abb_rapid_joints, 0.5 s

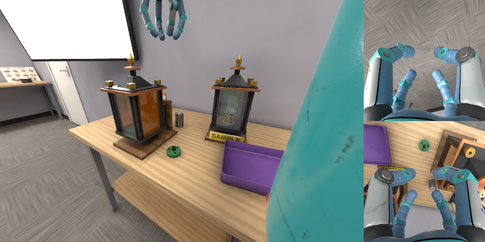R joints 96 81 -66 108 113 -103 74, 401 -322 1152, 0 0 -100, 93 -37 0, 38, tips 0 -26 123, 25 0 123, 0 26 123, -26 0 123. L joints 73 98 -43 139 -62 96 -91, 272 331 1095, 0 2 -100, -90 -44 -1, 41, tips 0 27 123, 27 0 123, 0 -27 123, -27 0 123. Torso joints 449. Base. Head -50 24. Camera 136 -71 1076, 59 -70 -41, -76 -65 0
T_ROB_R: MoveAbsJ [96.0,81.0,-65.8,108.3,113.3,-103.0,73.7], vmax, fine, tool0;
T_ROB_R: g_MoveTo 37.7;
T_ROB_R: Set_thumb [0.0,-25.6,122.9];
T_ROB_R: Set_index [25.3,0.0,122.7];
T_ROB_R: Set_middle [0.0,25.5,123.1];
T_ROB_R: Set_ring [-25.8,0.0,123.4];
T_ROB_L: MoveAbsJ [72.8,98.3,-43.2,139.1,-61.6,96.0,-91.0], vmax, fine, tool0;
T_ROB_L: g_MoveTo 40.6;
T_ROB_L: Set_thumb [0.0,26.7,122.8];
T_ROB_L: Set_index [27.2,0.0,123.0];
T_ROB_L: Set_middle [0.0,-27.3,123.1];
T_ROB_L: Set_ring [-27.3,0.0,123.2];
Set_torso [448.9];
Set_base [0.0,0.0,0.0];
Set_head [-49.8,24.2];

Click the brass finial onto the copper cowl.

Stop;
